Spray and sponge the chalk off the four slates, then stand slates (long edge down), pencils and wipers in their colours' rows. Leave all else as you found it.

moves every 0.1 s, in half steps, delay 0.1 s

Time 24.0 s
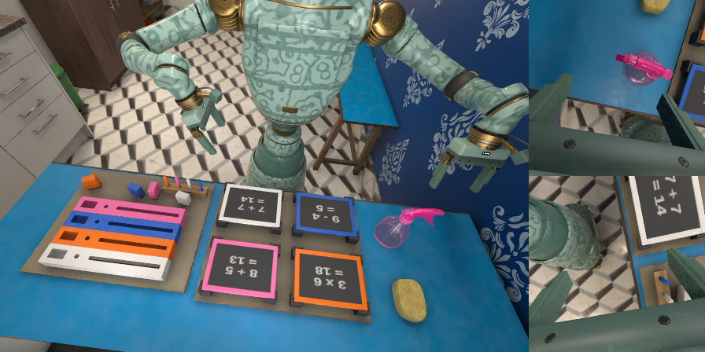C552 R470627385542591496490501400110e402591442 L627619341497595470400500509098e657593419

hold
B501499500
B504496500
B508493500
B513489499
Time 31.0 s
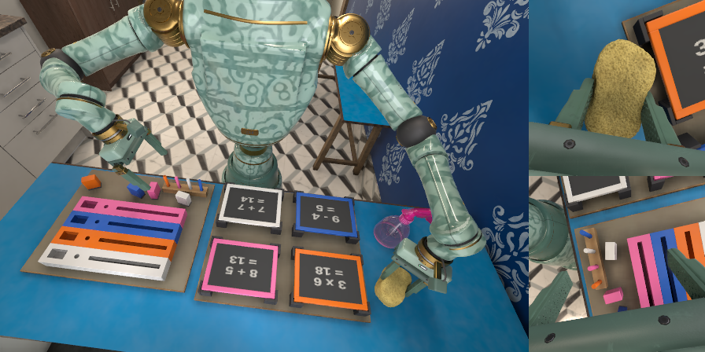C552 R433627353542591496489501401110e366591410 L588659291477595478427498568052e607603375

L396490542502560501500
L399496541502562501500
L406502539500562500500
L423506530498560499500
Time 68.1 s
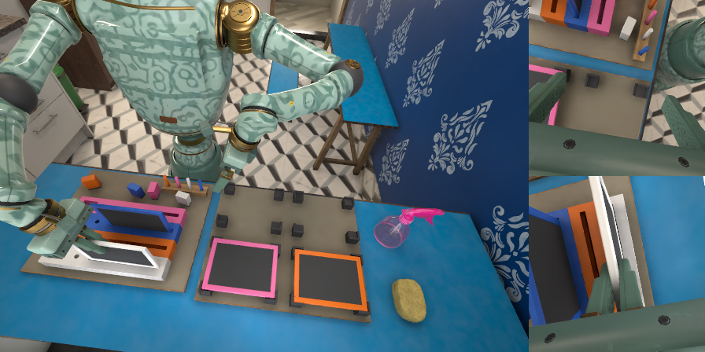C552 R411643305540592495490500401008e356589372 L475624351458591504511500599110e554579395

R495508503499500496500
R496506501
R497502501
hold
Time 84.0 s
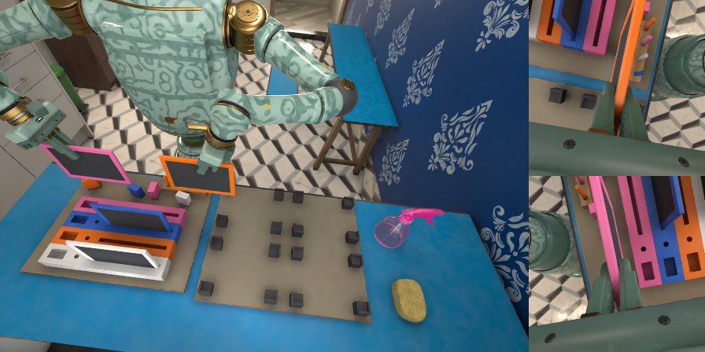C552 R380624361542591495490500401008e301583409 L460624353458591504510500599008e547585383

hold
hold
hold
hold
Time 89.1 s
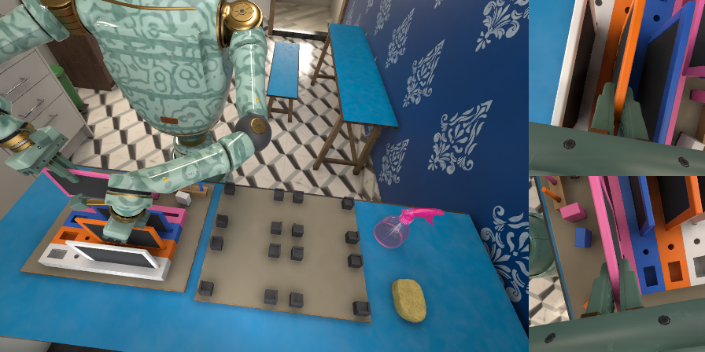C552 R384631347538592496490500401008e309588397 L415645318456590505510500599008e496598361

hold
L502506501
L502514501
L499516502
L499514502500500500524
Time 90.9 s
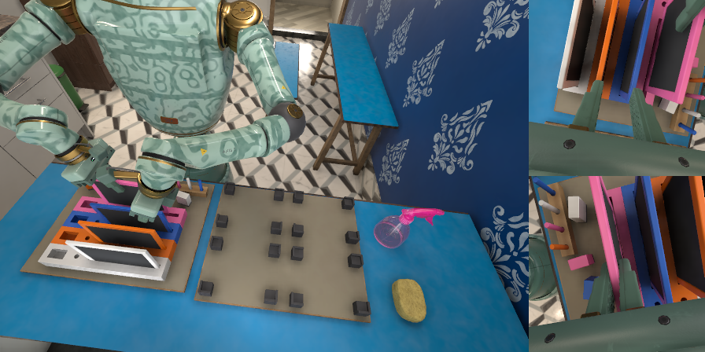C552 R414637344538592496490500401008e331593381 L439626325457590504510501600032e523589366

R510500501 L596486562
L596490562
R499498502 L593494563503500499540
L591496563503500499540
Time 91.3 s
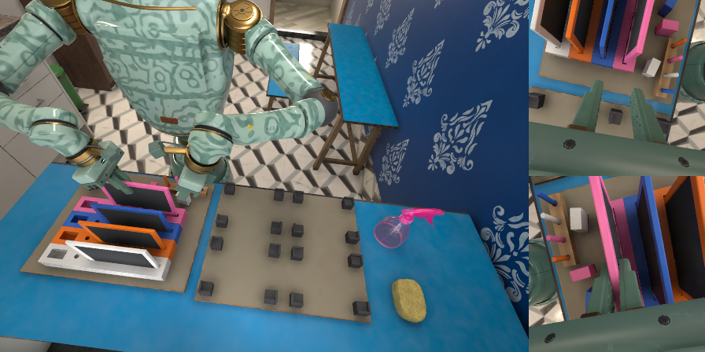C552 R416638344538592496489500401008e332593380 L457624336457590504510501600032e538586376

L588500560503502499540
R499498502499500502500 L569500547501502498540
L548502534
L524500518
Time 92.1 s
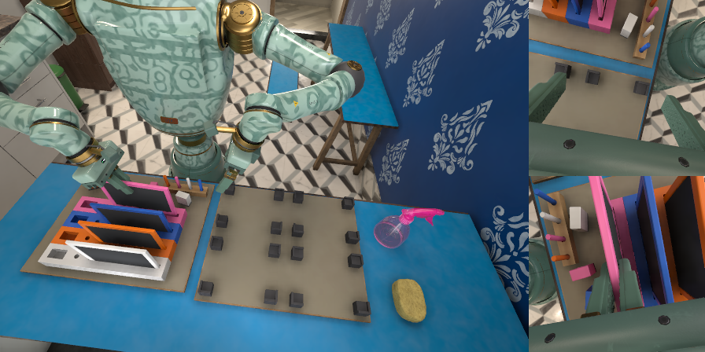C552 R416638344537593496490500401008e332593380 L477623351458591504510500599110e555580396

R500510500
R500514500
R502512501
R504508501
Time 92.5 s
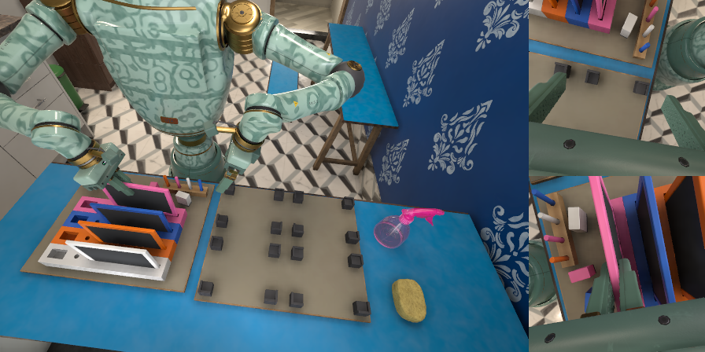C552 R416640344538592496489500401008e332595381 L477623351458591504510500599110e555580396

R506506502
R504506501501500498500
R502506501499500496500
R499506502498500493500
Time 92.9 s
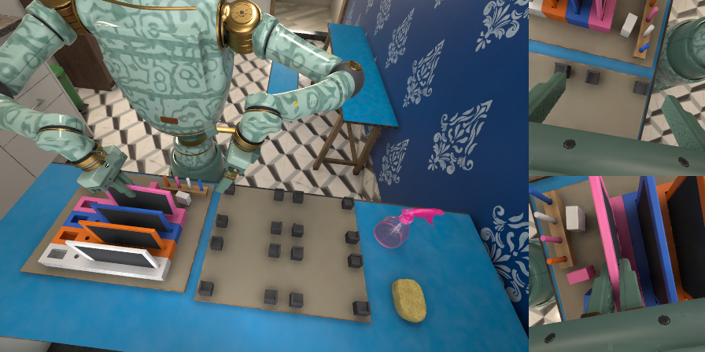C552 R417642344537593496489500401008e333595381 L477623351458591504510500599110e555580396

R499508502498500493500
R497508501500500494500
R497508501500500494500
R497506501
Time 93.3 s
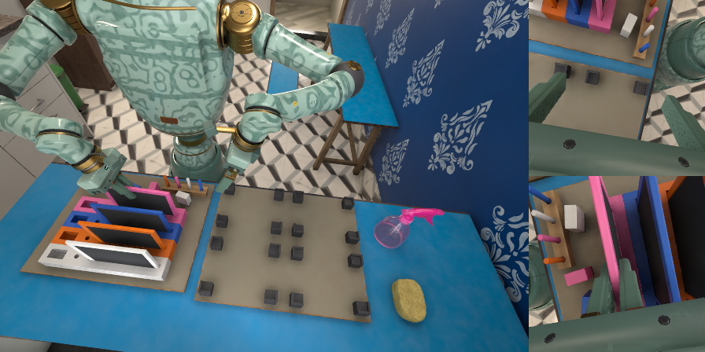C552 R416644344541591495489500401008e331598383 L477623351458591504510500599110e555580396

hold
hold
hold
hold
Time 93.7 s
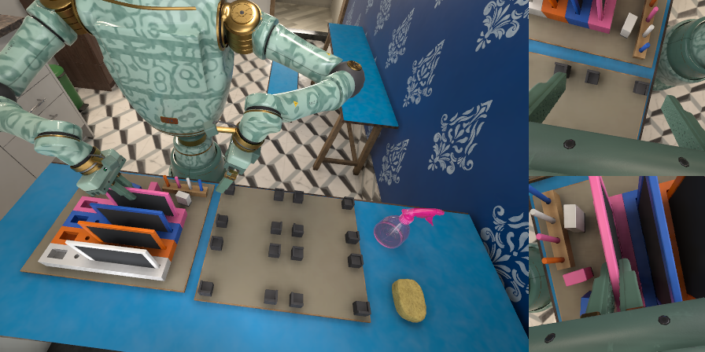C552 R416645344542591495489500401008e331599384 L477623351458591504510500599110e555580396

R502506501
R501514503
R501516503
R500512500500500500524
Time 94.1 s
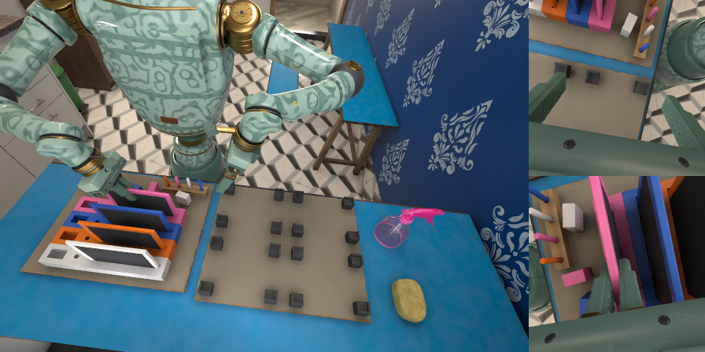C552 R416647344542591495489500401008e331600384 L477623351458591504510500599110e555580396

R500508500
hold
hold
R500494500
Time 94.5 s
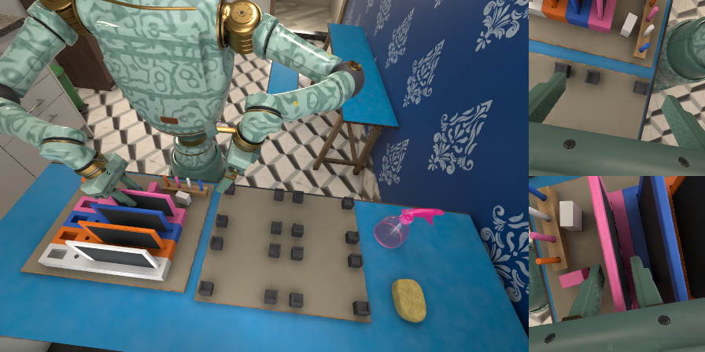C552 R416648344542591495489500401032e331601384 L477623351458591504510500599110e555580396

R500476500
R500452500
R499430502
R504424508
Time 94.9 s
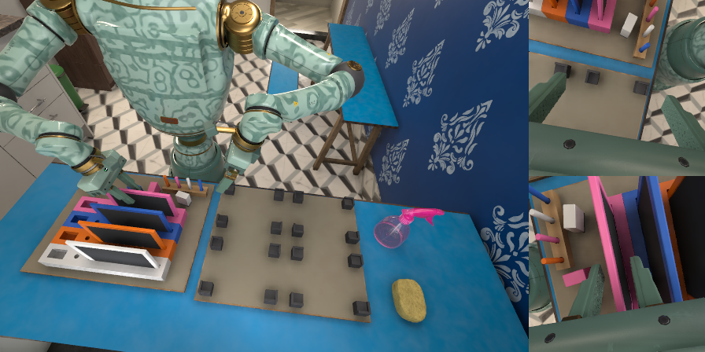C552 R416643344542591495489500401032e331598383 L477623351458591504510500599110e555580396

R517452537496500505500
R531492567495500509497
R538530579498500512500
R538552579501500515500e534526492
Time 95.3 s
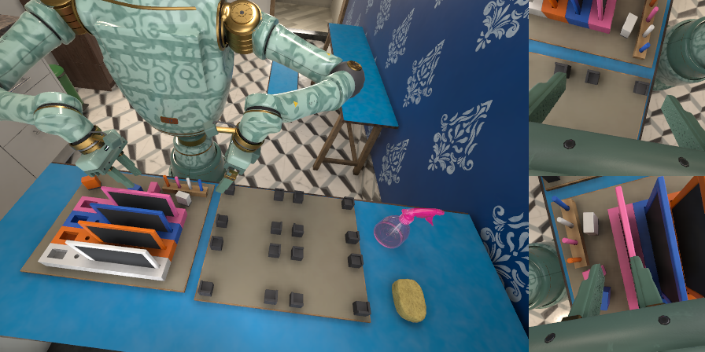C552 R419634351539592493488497401028e331592380 L477623351458591504510500599110e555580396

R534566572503500516500
R529570566505500516500
R520560548507500517500
R511542531508500515500
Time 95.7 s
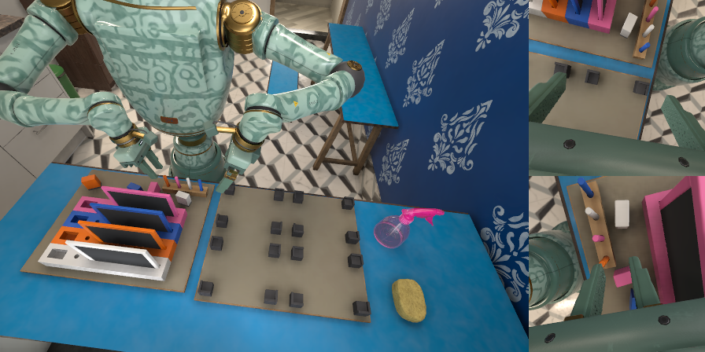C552 R426647367528596495488498401029e339598379 L477623351458591504510500599110e555580396

R504522514
R501506504501500503500
hold
hold
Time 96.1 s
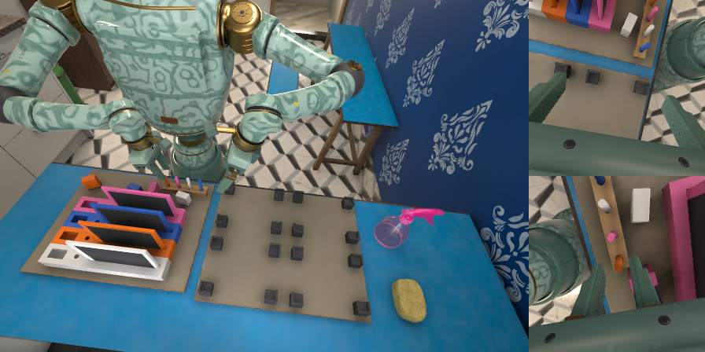C552 R427653371521598498488500401029e344599378 L477623351458591504510500599110e555580396

hold
hold
hold
hold
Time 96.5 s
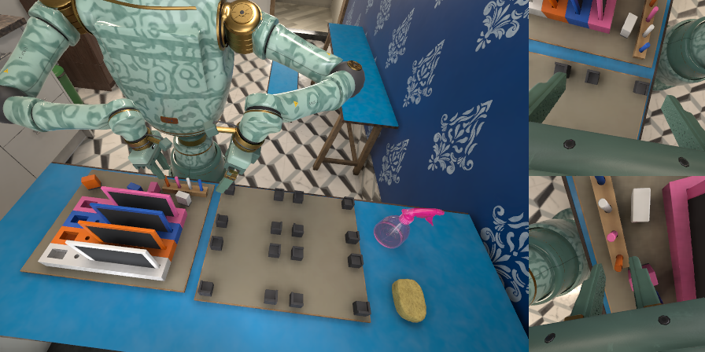C552 R427653371521598498488500401029e344599378 L477623351458591504510500599110e555580396

R500498500
hold
hold
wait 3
R497520503
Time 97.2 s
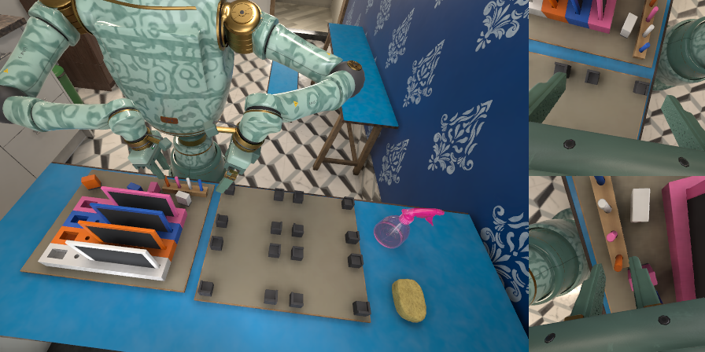C552 R427653371521598498488500401029e344599378 L477623351458591504510500599110e555580396

R495540503500498500500
R495544503
R497534501
R499520502
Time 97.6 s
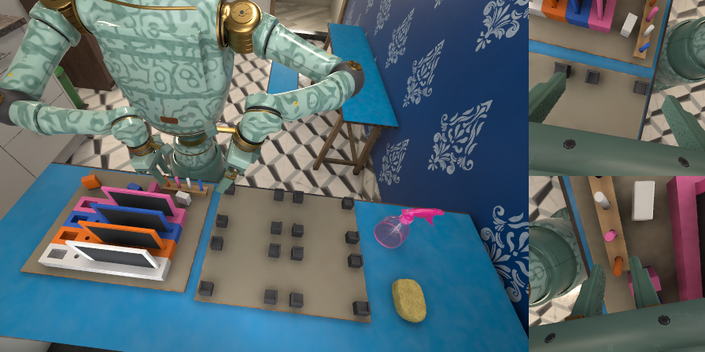C552 R427659371521598498489500401029e344603380 L477623351458591504510500599110e555580396

R499510502
hold
hold
R500498500500500500479
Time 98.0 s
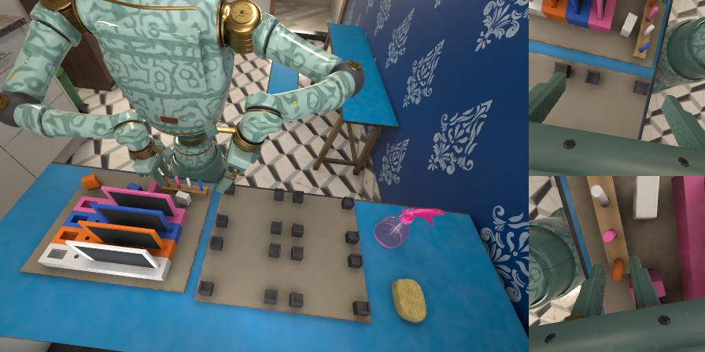C552 R427662371521598498489500401029e344605381 L477623351458591504510500599110e555580396

hold
hold
hold
R500496500
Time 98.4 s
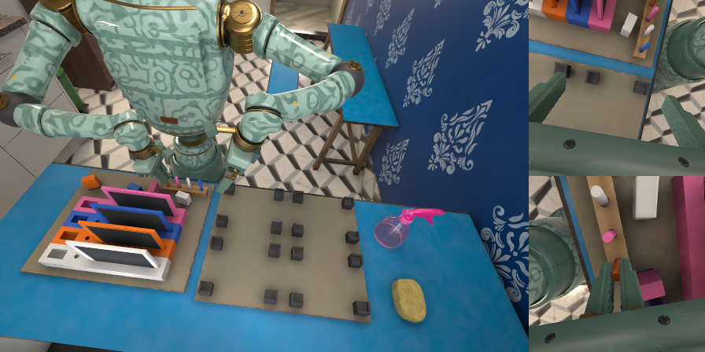C552 R427662371521598498489500401009e344605381 L477623351458591504510500599110e555580396

R500480500
R499464502
R499454502
R496446501
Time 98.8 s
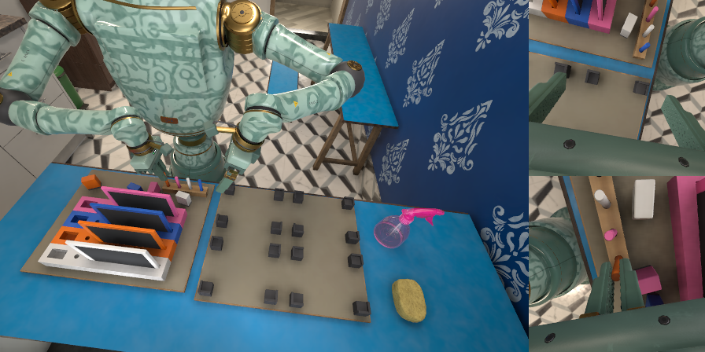C552 R427657371521598498489500401009e343602380 L477623351458591504510500599110e555580396

R477434499503498503500
R454426500504496506500
R430430494504496506500e444446503
R414440487505496504500e431456520
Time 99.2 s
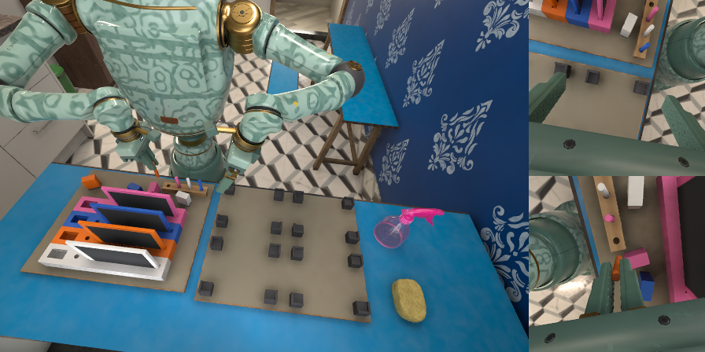C552 R417641370518598500491502400009e336589377 L477624351458591504510500599110e555580396

R405458474505496504500
R402472460
R408490447
R416504433501500503500
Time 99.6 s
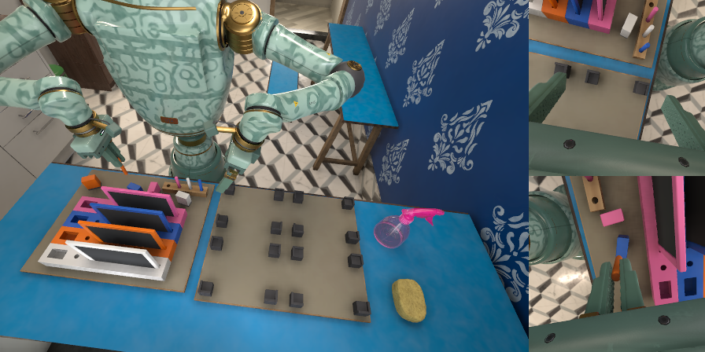C552 R398635362517599502493503400009e321584384 L477623351458591504510500599110e555580396

R428516422
R441524414500500500500
R458532409498502499500
R469540406496502499500
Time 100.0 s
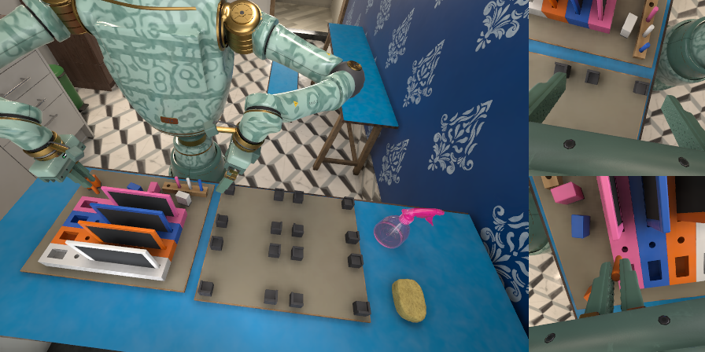C552 R386639346517599503493504400009e318585387 L477623351458591504510500599110e555580396

R482544406494502498500
R491546409495504496500
R497538430495504496500
R502526454493504496500
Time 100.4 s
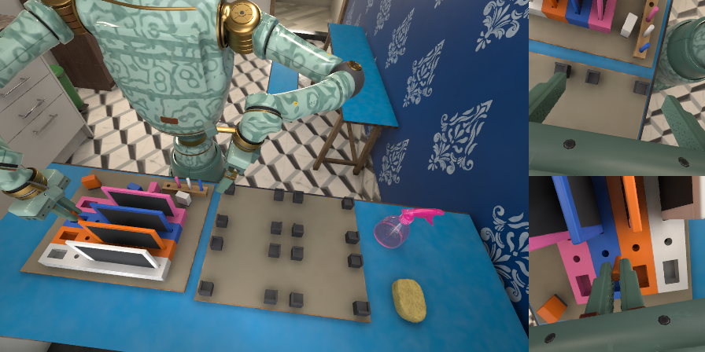C552 R383649325519598501491503400009e328591382 L477623351458591504510500599110e555580396

R504514476
R504504493496502499500
hold
hold
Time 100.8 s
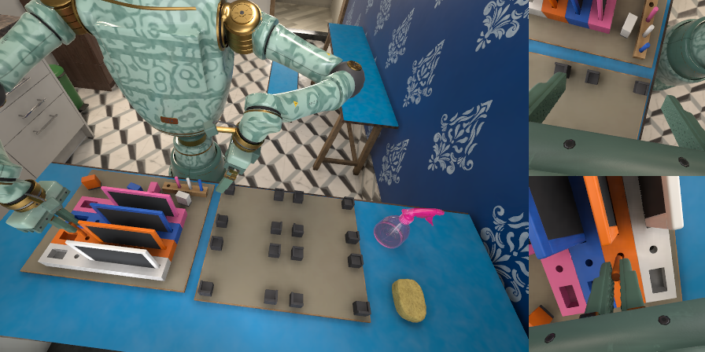C552 R383651322521598498489500401009e330593381 L477623351458591504510500599110e555580396

R498510499
R499522497
R499530497
R500532500
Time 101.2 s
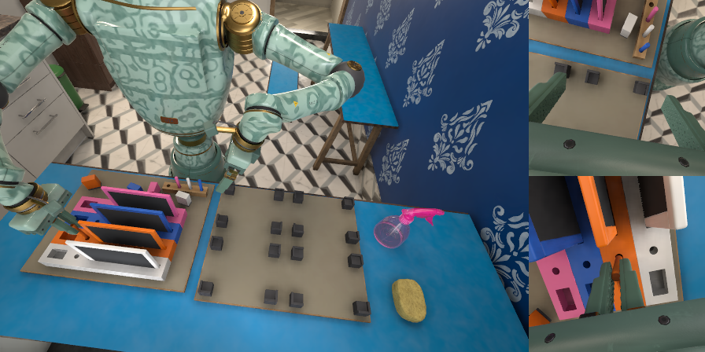C552 R383655321521598498489500401009e331595382 L477623351458591504510500599110e555580396

R501532503
R499528502
R499518502
R500506500
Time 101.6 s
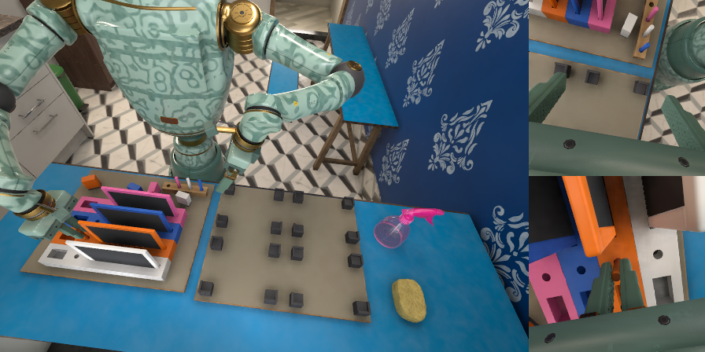C552 R383660321521598498489500401009e332597382 L477623351458591504510500599110e555580396

hold
hold
R500500500500500500517
hold
hold
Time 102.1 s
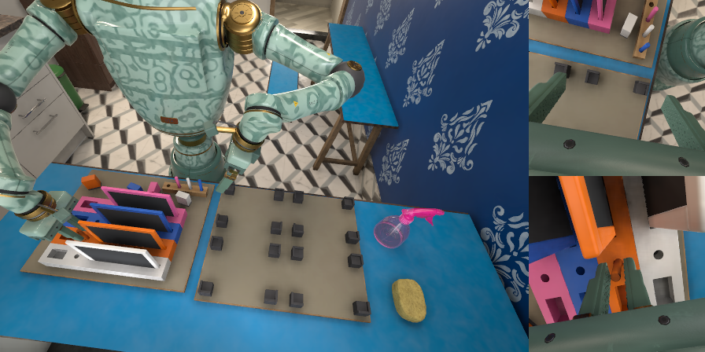C552 R383661321521598498489500401026e332598382 L477623351458591504510500599110e555580396

hold
R499486502
R500464500
R500440506497500503500
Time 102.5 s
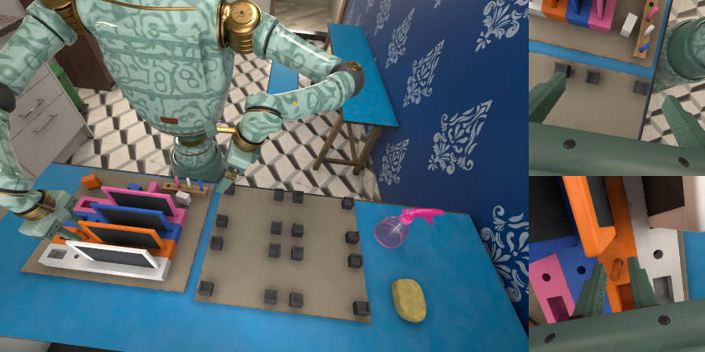C552 R383657321521598498489500401026e331596382 L477623351458591504510500599110e555580396

R503422518496496507500
R508416534495494509503
R516420554496494507500
R526436569498496508500
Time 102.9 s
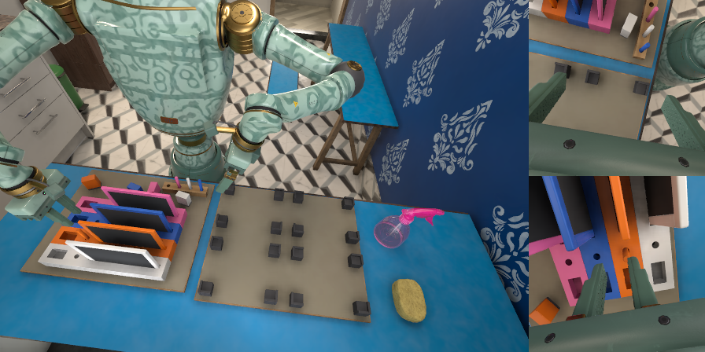C552 R384643326516599494492496400029e327590382 L477623351458591504510500599110e555580396

R540450578498496506500
R557466579
R567482578501498503500
R575496574
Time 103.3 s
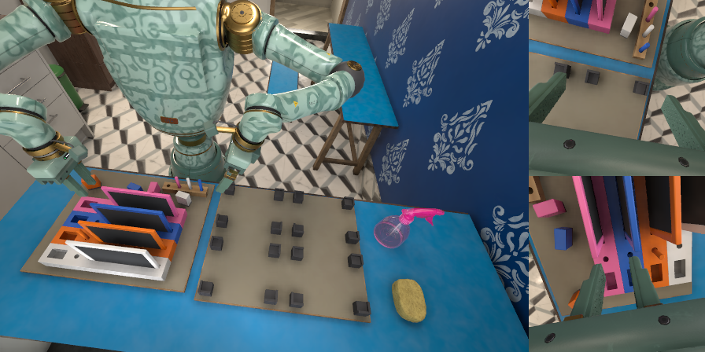C552 R393633343513599493494493400029e323583383 L477623351458591504510500599110e555580396

R579508567
R583520562501500498500
R585530557501500496500
R587536551504502495500e564536478
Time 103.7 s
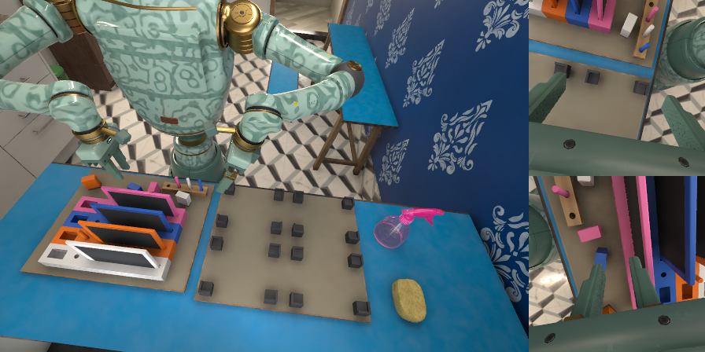C552 R410636357513599493494494400029e331583378 L477623351458591504510500599110e555580396

R587542545504502495500
R584548540502502494500
R579554534502504492500
R565550525505506491500
